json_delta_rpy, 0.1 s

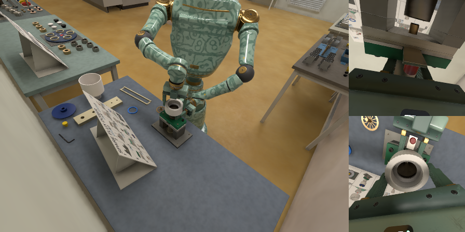R 546 -35 210, 0 0 -100, 0 100 0, 91. L 542 -33 134, 87 -50 0, 50 87 0, 39. Base. Camera 1162 80 792, -68 -12 -73, -25 97 7

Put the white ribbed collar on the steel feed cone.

{"right": {"rotation": {"roll": 0.0, "pitch": -0.1, "yaw": -9.4}, "grip": 0.73}, "left": {"grip": 0.27}}
